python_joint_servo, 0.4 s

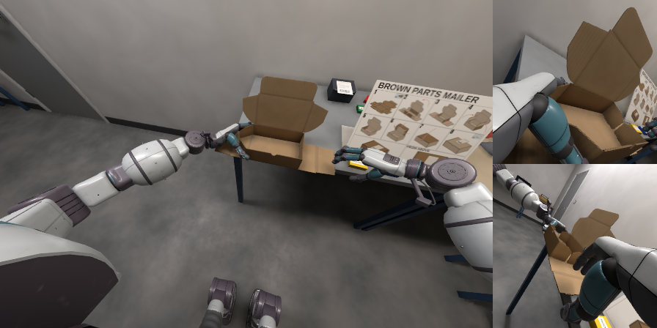R joints 30 56 -12 108 107 -52 -60, 612 -282 835, 18 40 -90, 40 80 44, 78, tips 21 9 153, 30 107 154, 5 107 155. L joints 47 49 -43 101 115 -21 7, 679 99 810, -7 -94 -34, -100 8 -2, 119, tips 22 27 144, 33 -143 145, 7 -139 152. Torso joints 440. Base. Camera 202 17 1381, 53 13 -84, 23 -97 0
right.servo_j([0.531, 0.985, -0.201, 1.883, 1.871, -0.902, -1.041])
right.gripper.move(0.078)
right.move_thumb(0.021, 0.009, 0.153)
right.move_index(0.030, 0.107, 0.154)
right.move_middle(0.005, 0.107, 0.155)
left.servo_j([0.822, 0.851, -0.751, 1.755, 2.000, -0.371, 0.129])
left.gripper.move(0.119)
left.move_thumb(0.022, 0.027, 0.144)
left.move_index(0.033, -0.143, 0.145)
left.move_middle(0.007, -0.139, 0.152)
torso.move(0.440)
base.move(0.000, 0.000, 0.000)

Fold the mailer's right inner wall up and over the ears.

right.servo_j([0.449, 0.701, -0.031, 1.481, 2.265, -1.264, -1.675])
right.gripper.move(0.077)
left.servo_j([0.831, 0.851, -0.762, 1.745, 2.002, -0.384, 0.145])
left.move_thumb(0.021, 0.014, 0.148)
left.move_index(0.030, -0.130, 0.150)
left.move_middle(0.006, -0.123, 0.155)
